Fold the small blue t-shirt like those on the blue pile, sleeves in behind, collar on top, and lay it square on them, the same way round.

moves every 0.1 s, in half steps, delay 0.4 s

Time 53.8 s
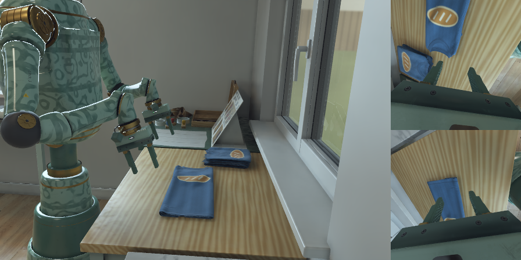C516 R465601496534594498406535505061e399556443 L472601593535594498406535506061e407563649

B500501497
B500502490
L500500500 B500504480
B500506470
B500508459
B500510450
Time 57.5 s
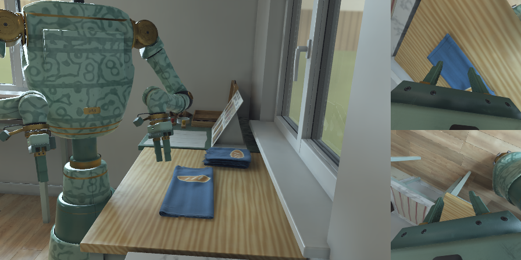C516 R394604472518594471451534580061e313557495 L477603521518594471452534581061e488564606

R500540500e499538489 L500542500e515538494
R499532502e500538487 L500532500e516536492
R500518500e500524487 L500516500e516524492
hold
R500498500
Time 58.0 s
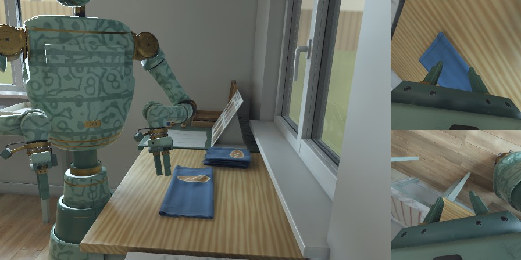C516 R394617472518594471451534580061e312567492 L477617521518594471452534581061e492574605

hold
hold
L508502509504506501500
L515502517506512502497
L523504523509516502500
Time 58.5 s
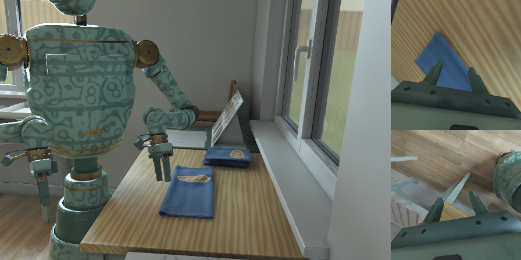C516 R394621472518594471451534580061e312572490 L477621521518594471452534581061e495579604

L526506525510518503500
L529506528512520504500
L531506532515522504500
L534506534515524504500
L536506535515524504496
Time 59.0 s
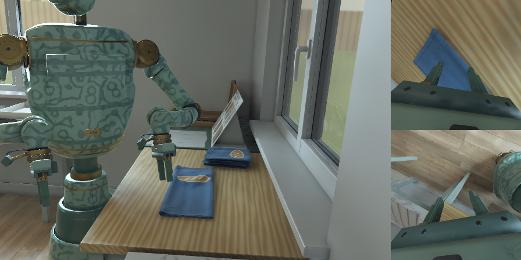C516 R394621472518594471451534580061e312572490 L480621524515595473457531585058e498576606

L536506535515524504500
L534506534515526504500
L534506534515524504500
L533506533513524503497
L530506530512522504500
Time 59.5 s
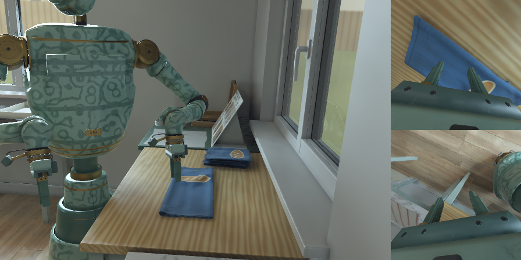C516 R394621472518594471451534580061e312572490 L488623532507598483475518595053e506567611

L528504529512520504500
L524504524510516503500
L520502520507514501500
L511502511504508501500
hold
